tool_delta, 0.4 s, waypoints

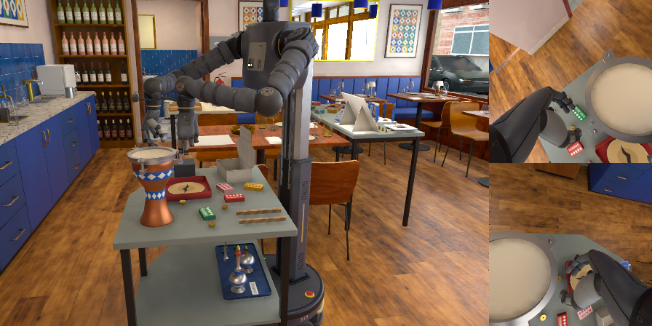R -350 375 1480, 49 83 -26, -73 56 39, 36, tips 15 22 124, 23 72 125, 6 73 125, -10 40 66, -21 39 59. L -226 356 1353, -9 83 55, -13 -56 82, 38, tips 15 -20 124, 23 -73 125, 6 -74 125, -10 -40 66, -22 -39 60. Base. Camera 666, 0 30 95, 100 0 0

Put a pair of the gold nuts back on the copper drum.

R464539556478478458502t499498500i500500501m500500500r499500500l500500500 L431484577523484530498t500499500i500499501m500500501r500500500l501500500 B500500500
